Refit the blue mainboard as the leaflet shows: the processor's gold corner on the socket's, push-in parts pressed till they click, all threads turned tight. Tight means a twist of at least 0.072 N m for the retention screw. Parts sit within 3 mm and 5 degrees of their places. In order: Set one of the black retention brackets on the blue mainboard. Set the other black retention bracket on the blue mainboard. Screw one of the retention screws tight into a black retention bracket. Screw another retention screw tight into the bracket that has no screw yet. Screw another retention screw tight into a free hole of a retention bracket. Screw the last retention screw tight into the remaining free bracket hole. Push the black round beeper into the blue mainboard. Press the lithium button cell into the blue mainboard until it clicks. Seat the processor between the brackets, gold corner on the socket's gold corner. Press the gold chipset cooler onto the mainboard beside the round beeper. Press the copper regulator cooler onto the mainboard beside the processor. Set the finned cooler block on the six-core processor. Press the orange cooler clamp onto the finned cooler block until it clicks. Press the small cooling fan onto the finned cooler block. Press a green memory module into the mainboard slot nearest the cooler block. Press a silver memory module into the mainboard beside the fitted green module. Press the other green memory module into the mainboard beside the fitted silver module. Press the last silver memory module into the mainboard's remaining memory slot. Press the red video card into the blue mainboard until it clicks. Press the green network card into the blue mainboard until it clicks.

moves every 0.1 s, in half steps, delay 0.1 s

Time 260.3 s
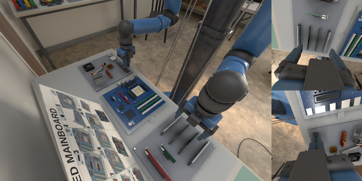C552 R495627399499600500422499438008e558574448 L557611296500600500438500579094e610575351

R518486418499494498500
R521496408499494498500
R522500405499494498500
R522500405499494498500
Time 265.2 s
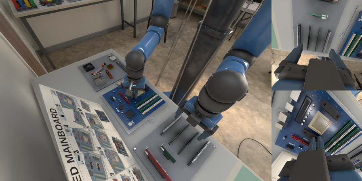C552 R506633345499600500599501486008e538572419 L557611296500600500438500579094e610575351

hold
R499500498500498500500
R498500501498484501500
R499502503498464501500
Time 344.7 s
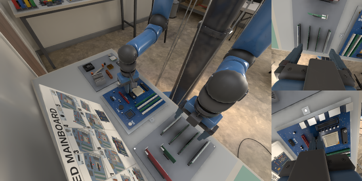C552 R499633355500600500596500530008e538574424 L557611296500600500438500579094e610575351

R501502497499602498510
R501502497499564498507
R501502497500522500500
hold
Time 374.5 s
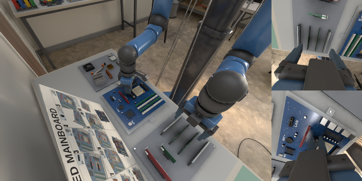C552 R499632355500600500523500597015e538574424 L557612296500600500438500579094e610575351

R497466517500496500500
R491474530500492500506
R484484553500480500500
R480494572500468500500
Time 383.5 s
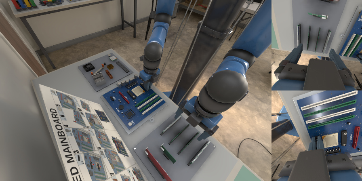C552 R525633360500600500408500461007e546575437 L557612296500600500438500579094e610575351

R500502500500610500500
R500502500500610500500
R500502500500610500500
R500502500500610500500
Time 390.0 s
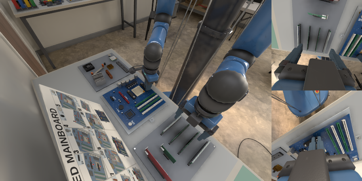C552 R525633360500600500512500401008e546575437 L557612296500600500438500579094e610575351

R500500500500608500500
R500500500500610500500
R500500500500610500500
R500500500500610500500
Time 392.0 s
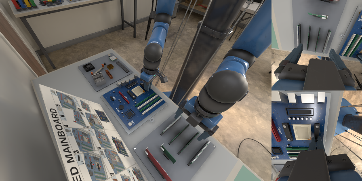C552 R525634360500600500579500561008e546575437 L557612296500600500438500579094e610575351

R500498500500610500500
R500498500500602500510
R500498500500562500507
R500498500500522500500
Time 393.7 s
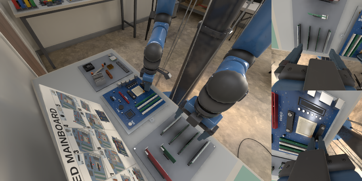C552 R525634360500600500522500598015e546575437 L557612296500600500438500579094e610575351

R500498500500390500500
R500500500500392500500
R500500500500392500500
R501500502500390500500
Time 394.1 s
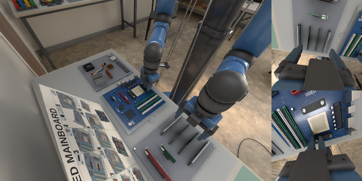C552 R525634360500600500435500576015e546575437 L557612296500600500438500579094e610575351

R500500500500390500500
R500500500501390502500
R500500500501390502500
R500500500500390500500
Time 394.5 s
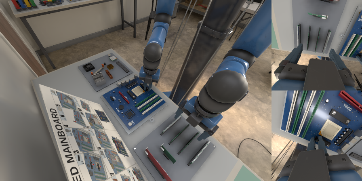C552 R525634360500600500400500502015e546575437 L557612296500600500438500579094e610575351

R500498500500390500500
R500498500500390500500
R500500500500390500500
R500500500500390500500
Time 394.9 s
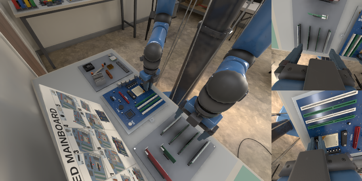C552 R525633360500600500424500435015e546575437 L557612296500600500438500579094e610575351

R500500500501390502500
R500500500501390502500
R500500500500392500500
R500498500500392500500
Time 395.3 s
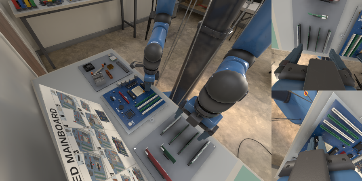C552 R525634360500600500497500400015e546575437 L557612296500600500438500579094e610575351

R500498500500390500500
R501500502500390500500
R500500500500398500500
R500500500500436500500
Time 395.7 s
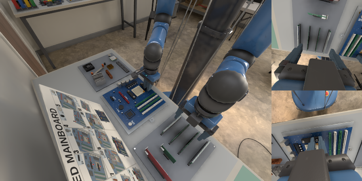C552 R525634360500600500578500438015e546575437 L557612296500600500438500579094e610575351

hold
R500500500500496500500
hold
hold
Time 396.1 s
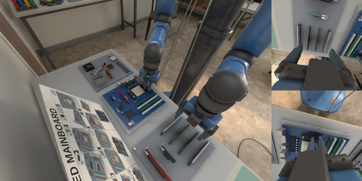C552 R525634360500600500589500454015e546575437 L557612296500600500438500579094e610575351

R500498500500502500485
hold
hold
hold
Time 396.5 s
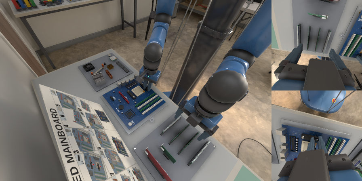C552 R525633360500600500589500453014e546575437 L557612296500600500438500579094e610575351

hold
hold
R501500502500508500500
R501500502500546500500
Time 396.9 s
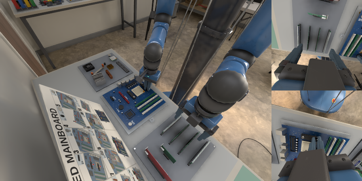C552 R525633360500600500588500453008e546575437 L557612296500600500438500579094e610575351

R501500502500586500500
R501500502500606500500
R501500502500610500500
R500500500500610500500
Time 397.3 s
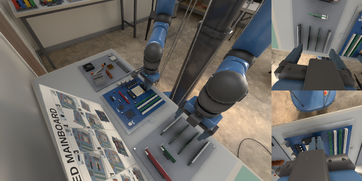C552 R525633360500600500542500409008e546575437 L557612296500600500438500579094e610575351

R500500500500610500500
R500500500500608500500
R500500500500608500500
R500500500500610500500
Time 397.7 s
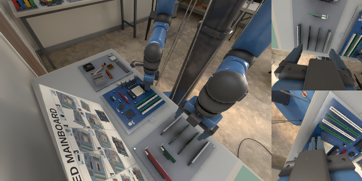C552 R525633360500600500461500408008e546575437 L557611296500600500438500579094e610575351

R500500500500610500500
R500500500500610500500
R500500500500610500500
R500500500500610500500
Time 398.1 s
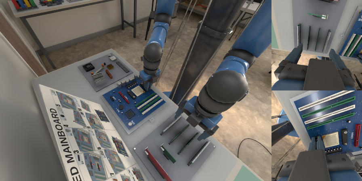C552 R525634360500600500410500457008e546575437 L557612296500600500438500579094e610575351

R500500500498610501500
R500500500498610501500
R500500500500610500500
R500500500500610500500
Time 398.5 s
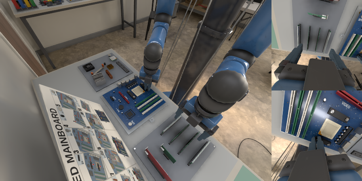C552 R525634360500600500412500548008e546575437 L557612296500600500438500579094e610575351

R500500500500610500500
R500500500500610500500
R500500500500610500500
R500500500500608500500
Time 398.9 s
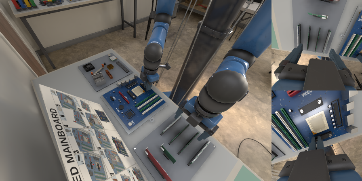C552 R525634360500600500477500597008e546575437 L557612296500600500438500579094e610575351

R498500501500608500500
R498500501500610500500
R498500501500610500500
R498500501500610500500
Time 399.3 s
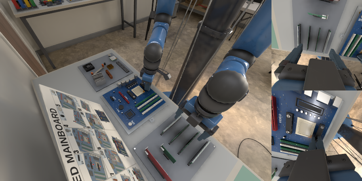C552 R525634360500600500556500583008e546575437 L557612296500600500438500579094e610575351

R498498501500610500500
R500498500500610500500
R500498500500602500510
R500498500500562500507
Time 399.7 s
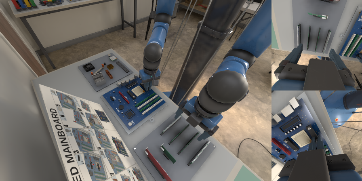C552 R525634360500600500597500524008e546575437 L557612296500600500438500579094e610575351

R501498502500522500500
hold
hold
R500500500
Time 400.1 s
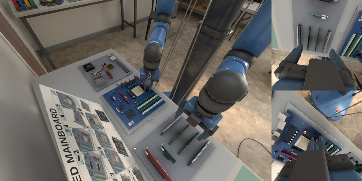C552 R525633360500600500600500496015e546575437 L557611296500600500438500579094e610575351

R500500500500492500500
R500500500500454500500
R500500500500412500500
R500500500500394500500
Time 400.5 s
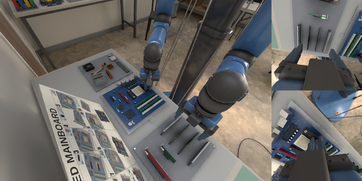C552 R525634360500600500598500520015e546575437 L557612296500600500438500579094e610575351

R500500500500390500500
R500500500500390500500
R500500500500390500500
R500498500500392500500
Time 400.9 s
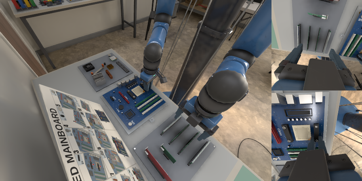C552 R525634360500600500551500586015e546575437 L557612296500600500438500579094e610575351

R500498500500392500500
R500500500500390500500
R500500500500390500500
R500500500500390500500
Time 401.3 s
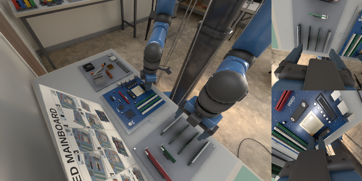C552 R525634360500600500471500596015e546575437 L557612296500600500438500579094e610575351

R500500500500390500500
R500500500500390500500
R500500500500390500500
R500498500500390500500
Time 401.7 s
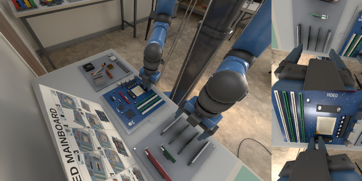C552 R525634360500600500409500542015e546575437 L557612296500600500438500579094e610575351

R501498502500390500500
R500500500500390500500
R500500500500392500500
R500500500500390500500
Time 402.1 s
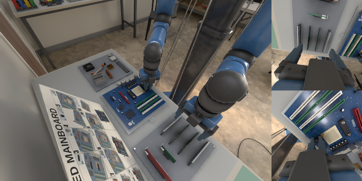C552 R525634360500600500404500471015e546575437 L557612296500600500438500579094e610575351

R500500500500390500500
R500500500500390500500
R500498500500390500500
R500498500500390500500
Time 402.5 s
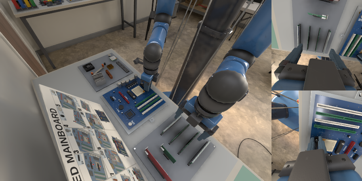C552 R525634360500600500457500410015e546575437 L557612296500600500438500579094e610575351

R500500500498390501500
R500500500498392501500
R501500502500392500500
R500500500500390500500
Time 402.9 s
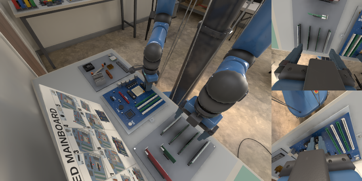C552 R525634360500600500547500412015e546575437 L557612296500600500438500579094e610575351

R500500500500398500500
R500498500500436500500
hold
hold
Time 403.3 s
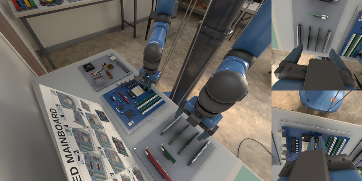C552 R525634360500600500588500452015e546575437 L557612296500600500438500579094e610575351

R500500500500500500500
hold
R500500500500500500485
hold
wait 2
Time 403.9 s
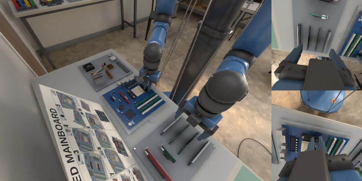C552 R525634360500600500589500454008e546575437 L557612296500600500438500579094e610575351

hold
hold
R500500500500508500500
R500500500500546500500
R500500500500588500500
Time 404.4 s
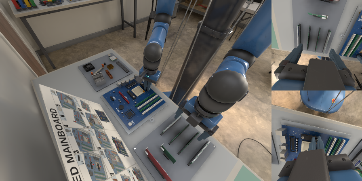C552 R525634360500600500585500448008e546575437 L557611296500600500438500579094e610575351

R500500500500606500500
R500500500500610500500
R500500500500610500500
R500500500500610500500
